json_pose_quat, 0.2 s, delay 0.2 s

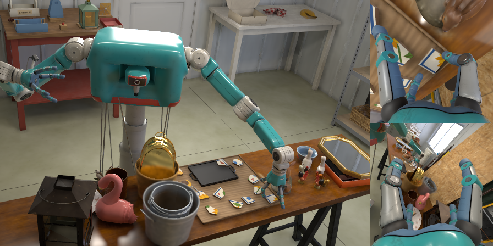R 352 -310 438, 20 98 -7, 98 -20 -5, 126, tips 0 -73 123, 72 0 123, 0 72 123, -72 0 123. L 457 624 36, 0 0 -100, -29 96 0, 57, tips 0 36 124, 92 0 112, 0 -35 124, -92 0 112. Base. Camera 1857 43 1215, -85 10 -51, 5 99 11
{"right": {"position": [0.352, -0.310, 0.438], "rotation": [0.443, -0.578, -0.448, -0.518], "gripper": 0.126, "thumb": [0.000, -0.073, 0.123], "index": [0.072, 0.000, 0.123], "middle": [0.000, 0.072, 0.123], "ring": [-0.072, 0.000, 0.123]}, "left": {"position": [0.457, 0.624, 0.036], "rotation": [0.001, -0.149, 0.989, -0.001], "gripper": 0.057, "thumb": [0.000, 0.036, 0.124], "index": [0.092, 0.000, 0.112], "middle": [0.000, -0.035, 0.124], "ring": [-0.092, 0.000, 0.112]}, "base": [0.000, 0.000, 0.000]}

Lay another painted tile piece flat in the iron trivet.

{"right": {"position": [0.352, -0.310, 0.439], "rotation": [0.444, -0.578, -0.449, -0.518]}, "left": {"position": [0.460, 0.627, 0.029], "rotation": [0.002, -0.150, 0.989, 0.003], "index": [0.096, 0.000, 0.108], "middle": [0.000, -0.035, 0.123], "ring": [-0.096, 0.000, 0.108]}, "base": [0.000, 0.000, 0.001]}
